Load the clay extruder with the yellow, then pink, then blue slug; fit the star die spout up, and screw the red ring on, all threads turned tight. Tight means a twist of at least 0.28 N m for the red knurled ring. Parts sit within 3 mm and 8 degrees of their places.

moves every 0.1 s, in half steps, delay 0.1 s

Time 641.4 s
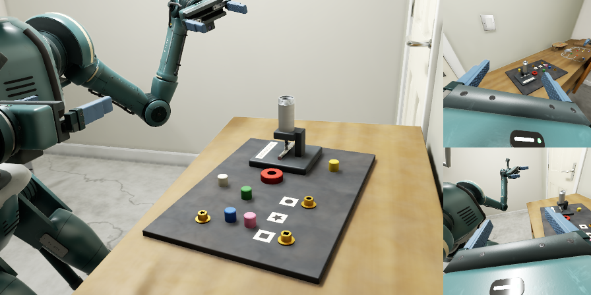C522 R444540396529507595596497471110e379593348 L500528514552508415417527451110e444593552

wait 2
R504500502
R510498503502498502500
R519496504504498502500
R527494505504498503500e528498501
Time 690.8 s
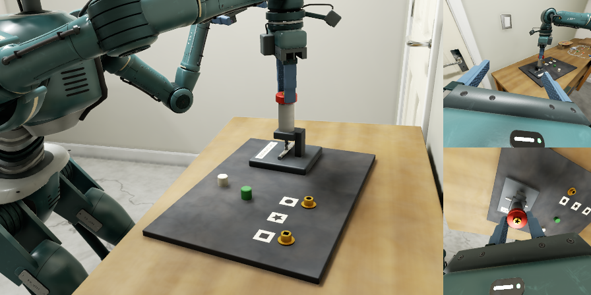C522 R527559451501600499503499400039e464516412 L515528543552508415417527451110e459593581

R500506502502614500500
R500506502504614500500
R500506502504614500500
R500506502502614500500e496488502
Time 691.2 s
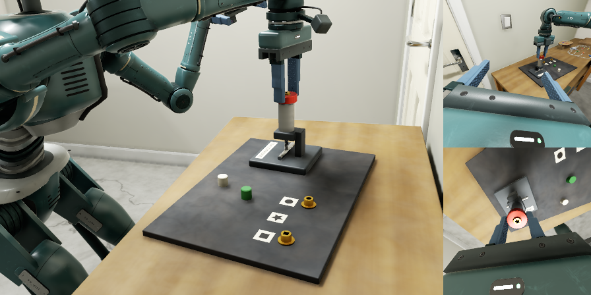C522 R527559451501600499429500430040e463514412 L515528543552508415417527451110e459593581

R500506502502614500500
R500506502502614498500
R500506500502614498500
R502506500502614500500
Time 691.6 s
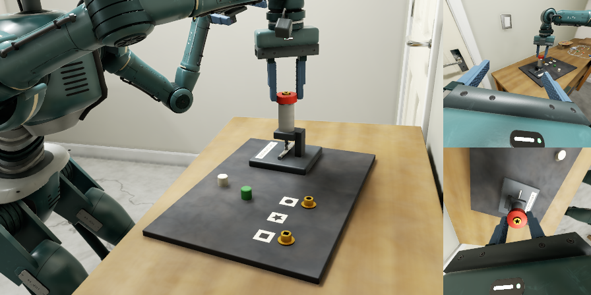C522 R527559451501600499400501504040e463512413 L515528543552508415417527451110e459593580

R502504500502606500500
R502504500500568500500
R502504500500526500500
hold
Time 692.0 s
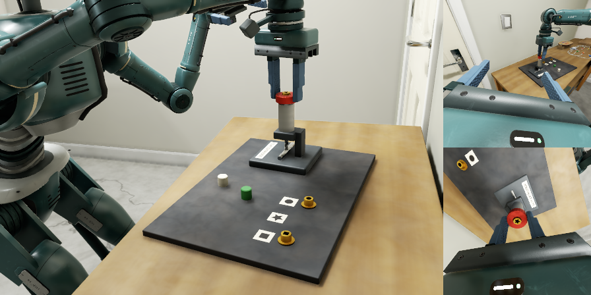C522 R527559451501600499426501567039e462510413 L515528543552508415417527451110e459593580

hold
R502504500500500500512
hold
hold
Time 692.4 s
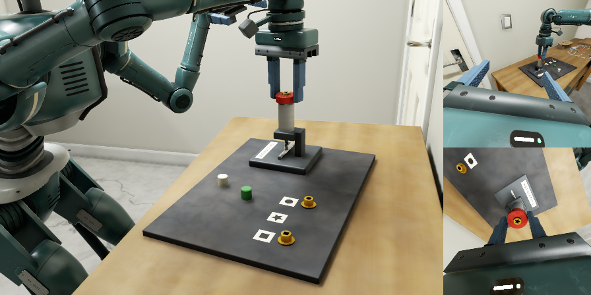C522 R528560451501600499427501568047e462510413 L515528543552508415417527451110e459593580

hold
R498500502500494500500
R500500502500458500500
R500500500500416500500
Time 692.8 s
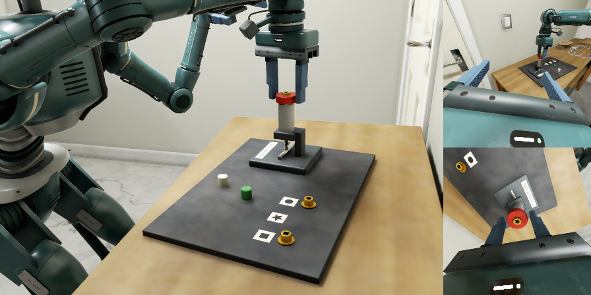C522 R527560451501600499424501565051e462510413 L515528543552508415417527451110e459593581

R500502498500396500500
R500502500498392500500
R500500500498392500500
R500500500498392500500
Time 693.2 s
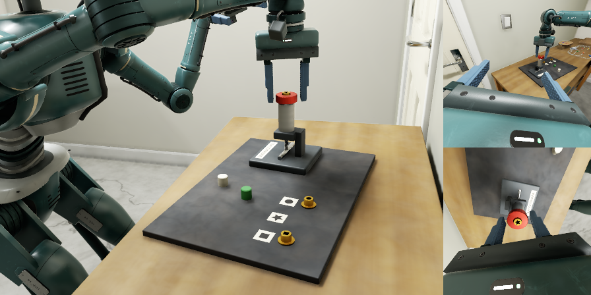C522 R528560451501600500400501496051e463512412 L515528543552508415417527451110e459593581

R500500500500392500500
R500500500500392500500
R500500500498392500500
R500502500498392500500
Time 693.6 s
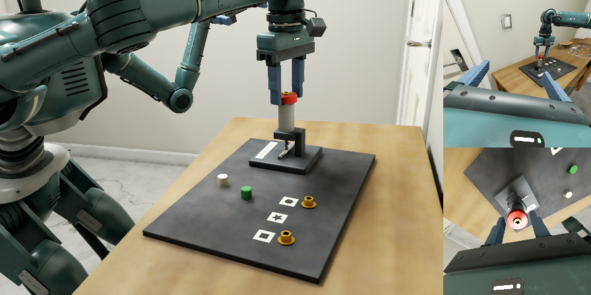C522 R528560451501600500433501426051e464515412 L515528543552508415417527451110e459593581

R500500500498392500500
R500500500500392500500e500500498
R500500500500392500500
R500500500498392500500
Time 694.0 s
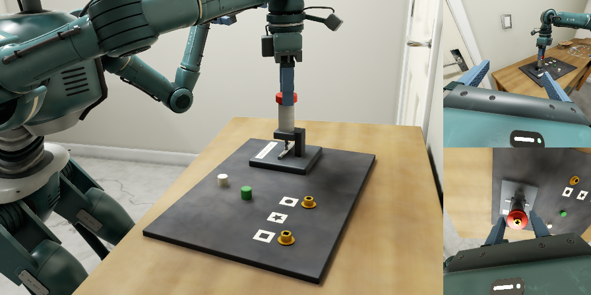C522 R528560451501600500505500400051e464516411 L515528543552508415417527451110e459593580

R500500500498392500500
R500500500498392500500
R500500500500394500500
R500500500500392500500
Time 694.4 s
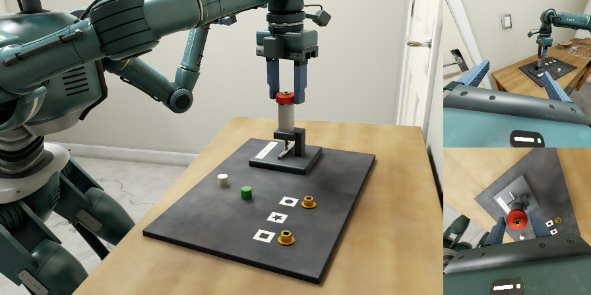C522 R528560451501600499574499433051e464517411 L515528543552508415417527451110e459593580

R500500500500392500500
R500500500498392500500
R500502500498392500500
R498502500498392500500
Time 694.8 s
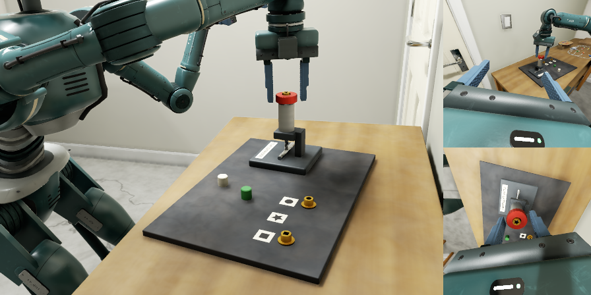C522 R528560451501600500600499505051e465519411 L515528543552508415417527451110e459593580

R500500500498392500500
R500498500498392500500
R500500500500392502500
R500502500498392502500
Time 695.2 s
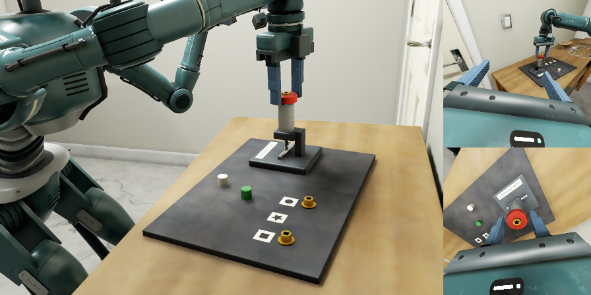C522 R527560451501600500567499575051e465520411 L515528543552508415417527451110e459593580

R500500500498392500500
R500500500500392500500
R500500498500392500500
R500500500498400500500
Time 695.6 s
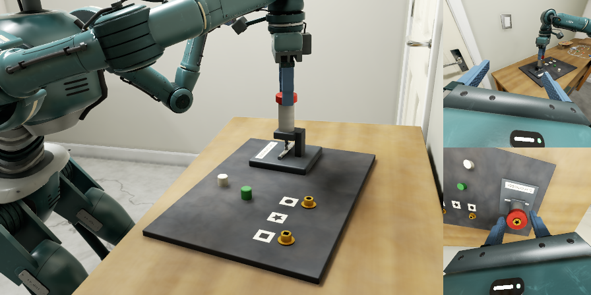C522 R527560451501600500494500600051e465521411 L515528543552508415417527451110e459593580

R500500502498436500500
R500500502500476500500
hold
hold
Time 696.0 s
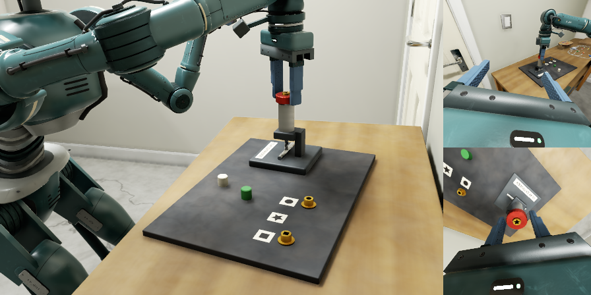C522 R527560451501600500457501590051e466522411 L515528543552508415417527451110e459593580

R500500500500500500485
hold
hold
hold
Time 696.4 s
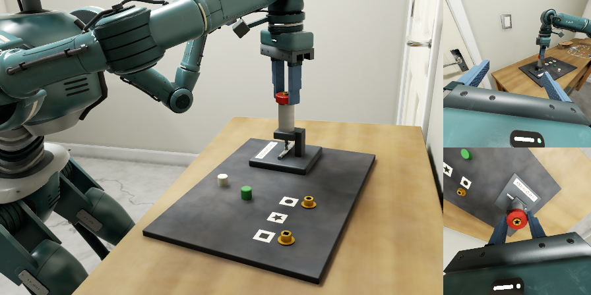C522 R528560451501600500457501590041e466522411 L515528543552508415417527451110e459593580

hold
R500500500500500500495
R500500500500524500500
R500500500500566500500
R500500500502598500500
R500500500502608500500e496490498
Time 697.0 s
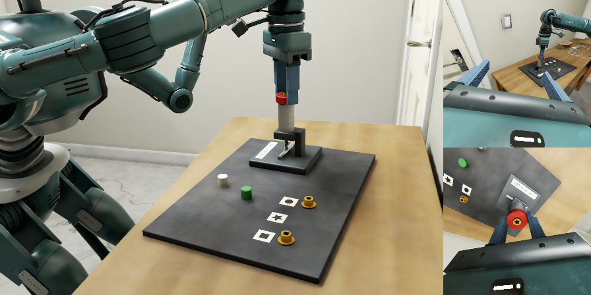C522 R528560451501600500477501597040e466522411 L515528543552508415417527451110e459593580

R500500500502608500500
R500500500502608500500
R500500500502608500500
R500500500502608500500
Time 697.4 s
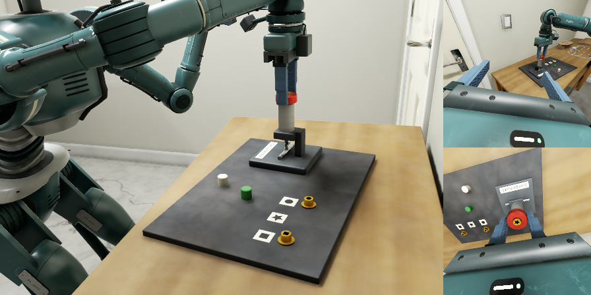C522 R527560451501600499553500585040e465520411 L515528543552508415417527451110e459593581

R500500500502608498500
R500500500502608498500
R500500500502610498500
R500500500502610498500
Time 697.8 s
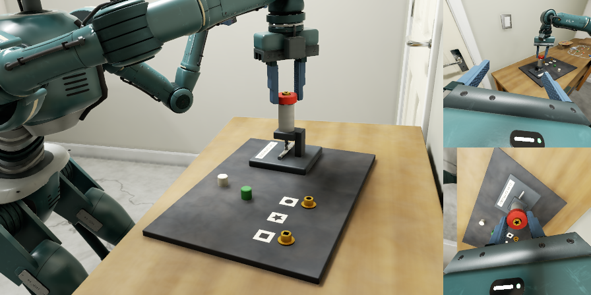C522 R527560451501600499597499522040e465519411 L515528543552508415417527451110e459593581

R500500500502608498500
R500500500502608498500
R500500500502608498500e498486500
R500500500500608500500
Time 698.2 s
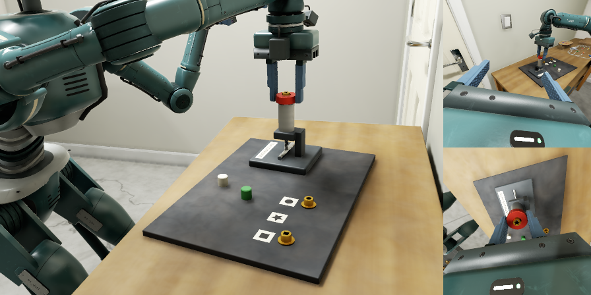C522 R527560451501600500584499446040e465519411 L515528543552508415417527451110e459593581

R500500500500610500500
R500500500500610500500
R500500500502608500500
R500498500502608500500
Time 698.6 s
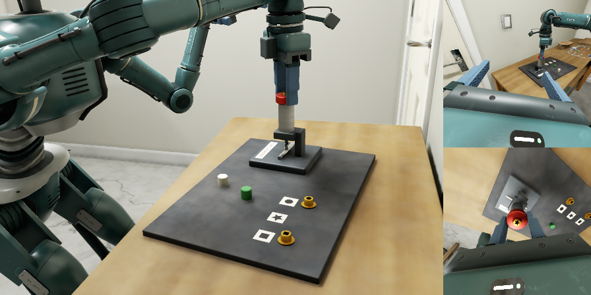C522 R527560451501600500520499402040e464516411 L515528543552508415417527451110e459593580

R500498500502608500500
R500498500502608500500
R500498500502610498500
R500498500502610498500
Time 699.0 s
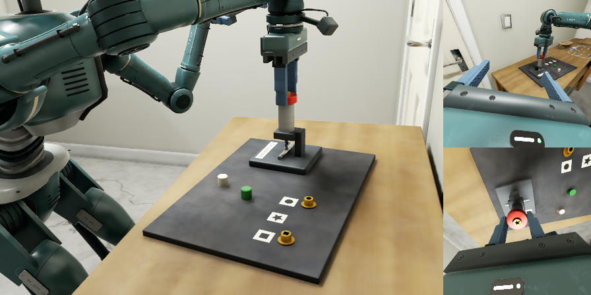C522 R527560451501600500445500416040e464515412 L515528543552508415417527451110e459593581

R500498500502608500500
R500498500502608500500
R500498500502608500500e495484505
R500498500502608500500
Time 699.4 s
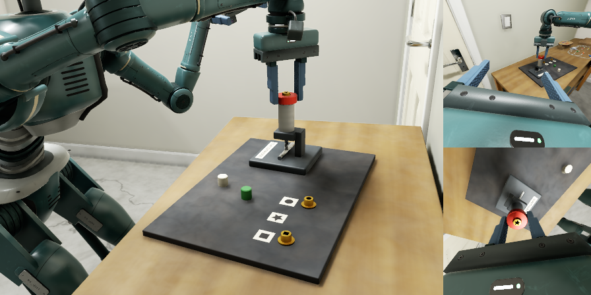C522 R527560451501600500402501481040e463514412 L515528543552508415417527451110e459593581

R500498500502608498500
R500498500500608498500
R500498500500586500500
R500498500500544500500
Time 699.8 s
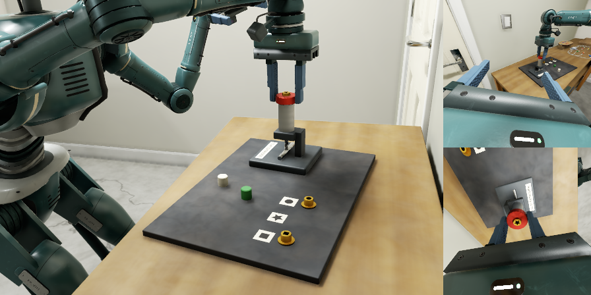C522 R527560451501600500417501556040e462511413 L515528543552508415417527451110e459593581

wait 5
R500496500
hold
hold
R500496500500500500512
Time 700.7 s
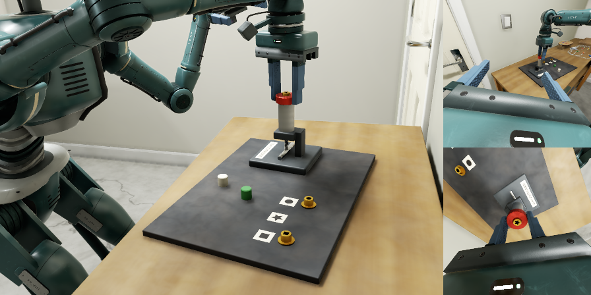C522 R527560451501600499429501571040e462510413 L515528543552508415417527451110e459593581

hold
hold
hold
R500502500500476500500
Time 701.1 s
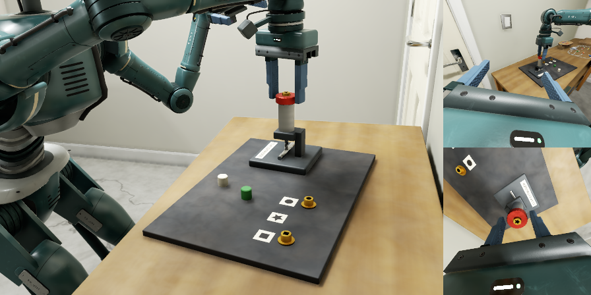C522 R527560451501600499429501571052e462510413 L515528543552508415417527451110e459593581

R500502500500434500500
R500500500500404500500
R500502500498394500500
R500502500498392500500
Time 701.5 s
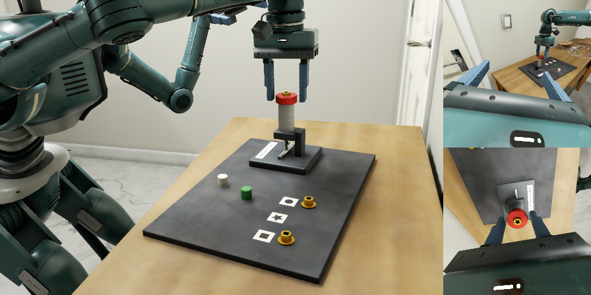C522 R527560451501600500404501528052e462511413 L515528543552508415417527451110e459593581

R500500500498390500500
R500500500498390500500
R500500500498392500500
R500500500498392500500
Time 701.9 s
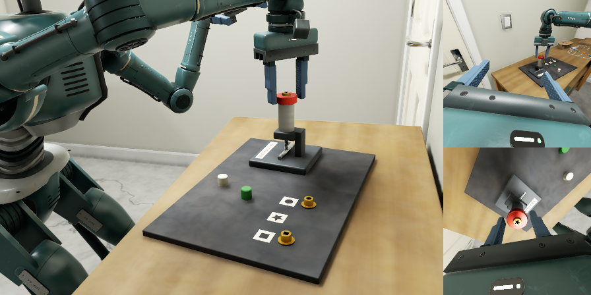C522 R527560451501600500413501451052e463514412 L515528543552508415417527451110e459593581

R500500500500392500500
R498502500500390500500
R500500498498390500500
R500500500498392500500
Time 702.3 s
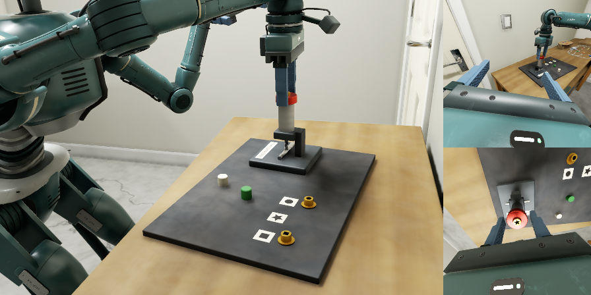C522 R527560451501600500474500403052e464516411 L515528543552508415417527451110e459593581

R500500500498392500500
R500500500498392500500
R500500500500392500500
R500500500500392500500
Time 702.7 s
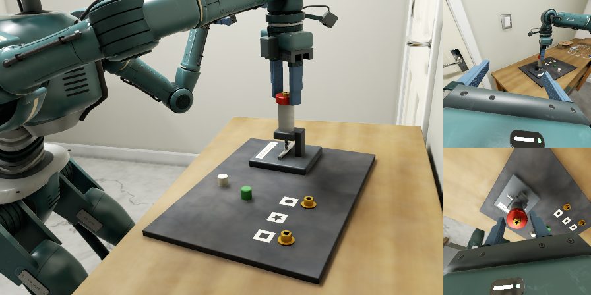C522 R527560451501600499550499413052e464517411 L515528543552508415417527451110e459593581

R500500500498392500500
R500500500498392500500
R500500500498390500500e500498500
R500500500498390500500
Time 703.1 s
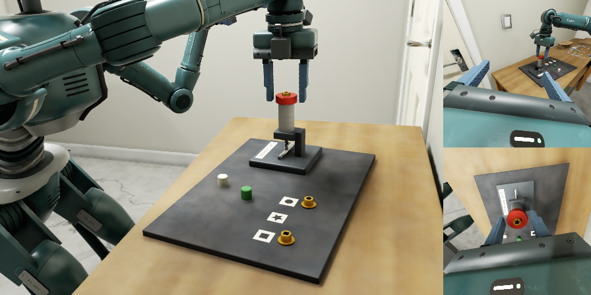C522 R527560451501600500597499475052e465519411 L515528543552508415417527451110e459593581

R500500500498392500500
R500502500498392502500
R500502500498392502500
R500500500500392500500
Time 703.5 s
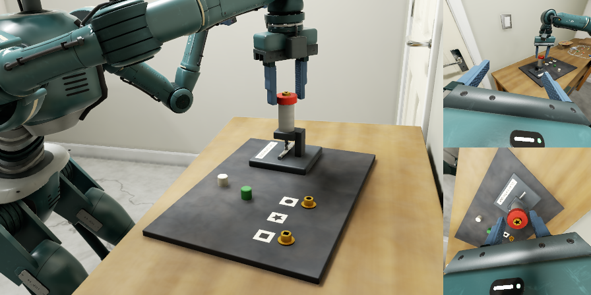C522 R527560451501600499586499552052e465519411 L515528543552508415417527451110e459593580

R500498500500392500500
R500500500498392500500
R500500500498392500500
R500500500498390500500
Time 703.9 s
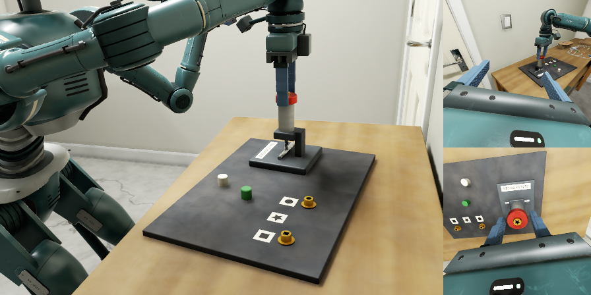C522 R527560451501600500524500597052e465521411 L515528543552508415417527451110e459593580

R500500500498390500500
R500500500500414500500
R500500500500458500500
hold
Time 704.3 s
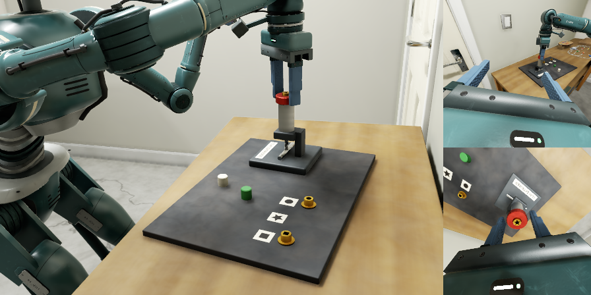C522 R527560451502600500458501591052e465522410 L515528543552508415417527451110e459593580

hold
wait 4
R500502500
hold
hold
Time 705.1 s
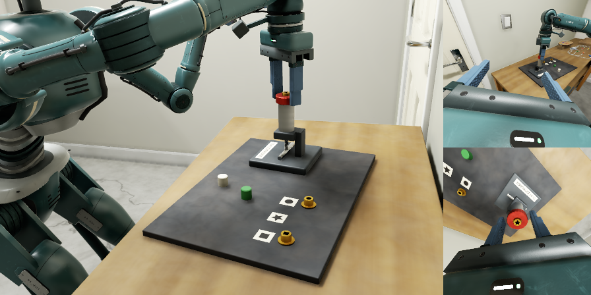C522 R527560451502600500457501590052e465522410 L515528543552508415417527451110e459593580

hold
R500500500500500500484
hold
hold
hold
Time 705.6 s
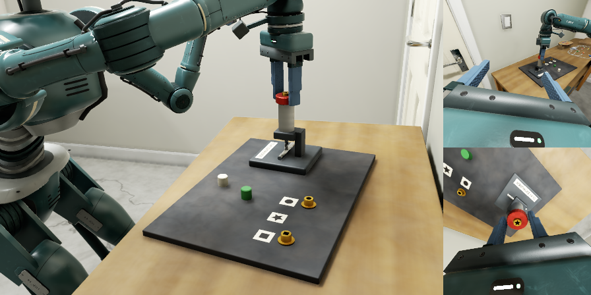C522 R527560451502600500457501590041e465522410 L515528543552508415417527451110e459593580

hold
R502500500500500500495
R502500500500524500500
R500500500500566500500
R500500500502596500500
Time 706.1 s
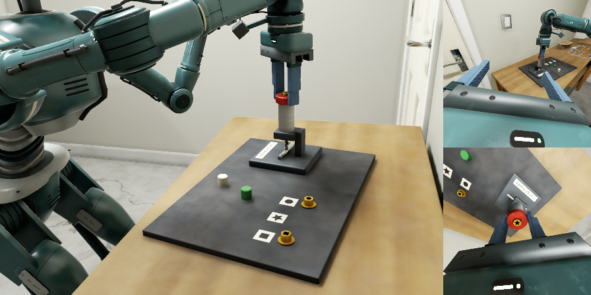C522 R527560451501600500462501593041e465522410 L515528543552508415417527451110e459593580

R502500500502606500500
R502500500502608500500
R502500500502610500500
R502500500502608500500e496488500
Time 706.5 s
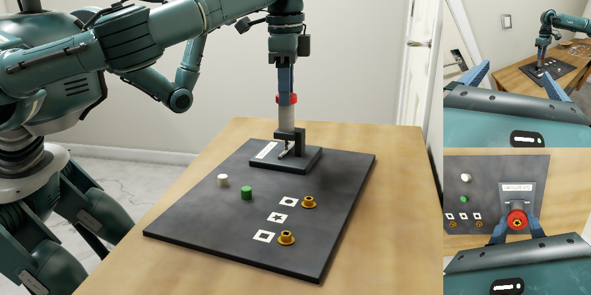C522 R527560451501600499534500594041e465521411 L515528543552508415417527451110e459593580

R502500500502608498500
R502500498502608498500
R502500498502608498500
R500500498502610498500
